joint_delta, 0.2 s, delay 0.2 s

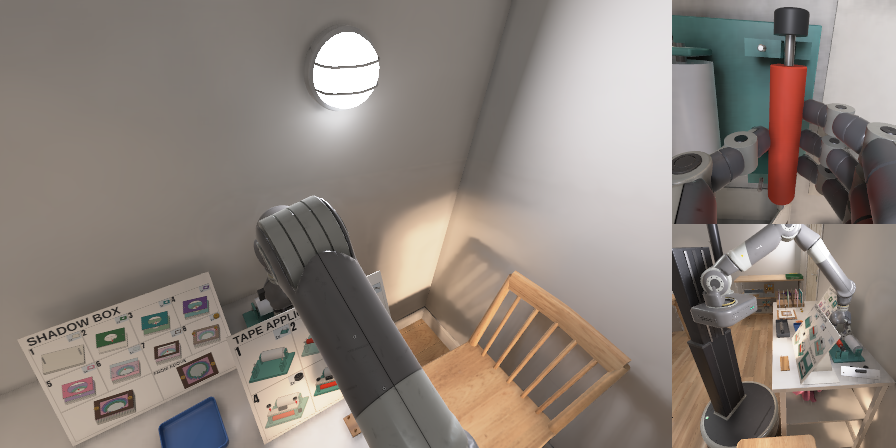R joints -37 52 -12 88 1 49 158, 600 293 104, 0 -1 -100, -88 -48 0, 23, tips 0 -24 175, 30 23 178, 0 23 178, -30 23 178. Torso joints 857. Base. Camera 25 156 936, 77 -1 -64, -1 -100 0

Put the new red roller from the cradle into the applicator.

R501502501501502494500485t500524489i500484495m500484495r500485495 B500500500
